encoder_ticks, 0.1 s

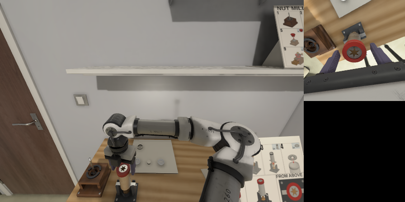R joints 44 109 -73 130 -65 90 98, 543 151 175, 1 0 -100, -14 -99 0, 80. Torso joints 627. Base. Camera 262 7 606, 92 7 -38, 8 -100 0
2545,3294,1214,3532,1310,3068,3159,80,627,0,0,2048

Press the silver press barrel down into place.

2542,3277,1197,3513,1328,3071,3146,80,627,0,0,2048
